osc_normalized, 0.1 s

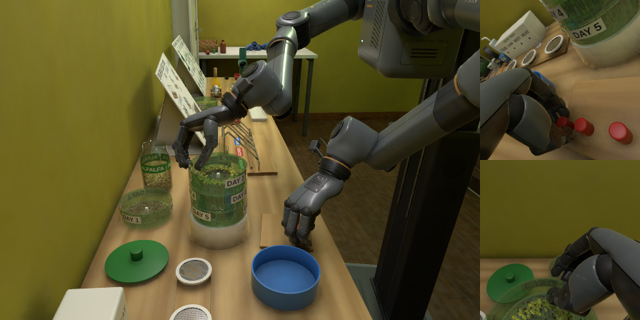R 540 347 960, 14 52 -84, 98 -20 4, 15, tips 17 31 123, 25 63 125, 6 62 124, -14 62 121. L 310 397 831, 1 8 -100, -74 -67 -6, 12, tips 17 -31 123, 25 -60 125, 6 -59 124, -13 -54 121. Base. Camera 384 983 1273, 8 -90 -43, -100 -9 1

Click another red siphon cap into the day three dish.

[0.006, -0.033, 0.078, -0.016, -0.001, -0.008, 0.57, 0.000, -0.009, 0.003, -0.001, 0.012, 0.000, 0.000, 0.012, 0.003, 0.000, 0.012, 0.000, 0.000, 0.000, 0.000, 0.000, 0.000, 0.000, 1.00, 0.001, -0.019, -0.004, 0.000, 0.000, 0.000, 0.000, 0.007, 0.001, 0.000, 0.000, 0.000, 0.000, 0.000, 0.000]
